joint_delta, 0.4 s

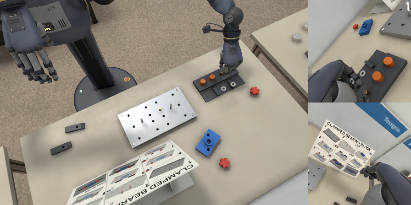R joints 131 10 -84 94 -85 97 -96, 437 54 403, 0 0 -100, 100 0 0, 96, tips 15 -12 123, 21 106 124, 4 106 125, -13 107 122, -28 104 102. L joints 65 99 -82 80 122 -43 -42, 415 642 60, 0 0 -100, -99 16 0, 14, tips 15 -26 125, 15 -67 125, 7 -43 74, -10 -40 66, -21 -39 59. Torso joints 680. Base. Camera 826 253 825, -41 6 -91, 26 96 -5

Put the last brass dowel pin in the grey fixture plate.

L490488471486530533468499t500500500i501501500m500500500r500500500l500500500
